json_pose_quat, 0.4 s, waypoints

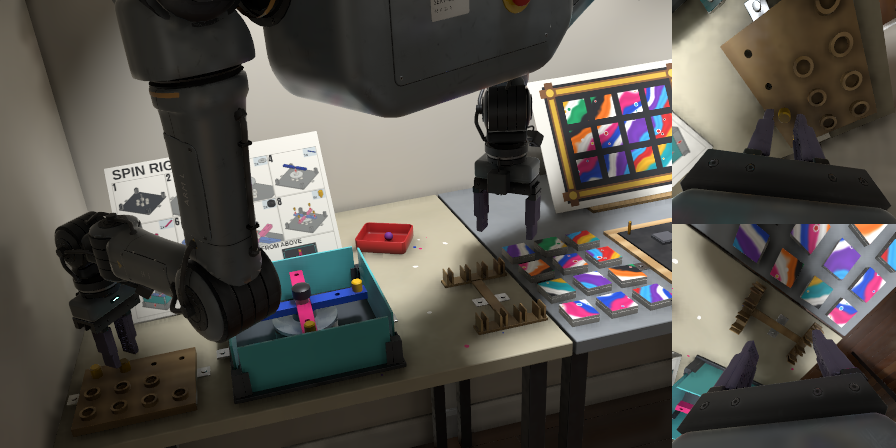R 127 -300 134, 0 0 -100, -94 -33 0, 76. L 417 307 40, 0 0 -100, -42 91 0, 29. Base. Camera -540 500 645, 75 -51 -42, -60 -79 -11
{"right": {"position": [0.127, -0.300, 0.134], "rotation": [0.001, -0.817, 0.577, 0.000], "gripper": 0.076}, "left": {"position": [0.417, 0.307, 0.040], "rotation": [0.001, 0.213, -0.977, 0.001], "gripper": 0.029}, "base": [0.000, 0.000, 0.000]}

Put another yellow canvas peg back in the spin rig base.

{"right": {"position": [0.127, -0.301, 0.134]}, "left": {"position": [0.417, 0.307, 0.021], "rotation": [-0.001, 0.213, -0.977, 0.000]}}
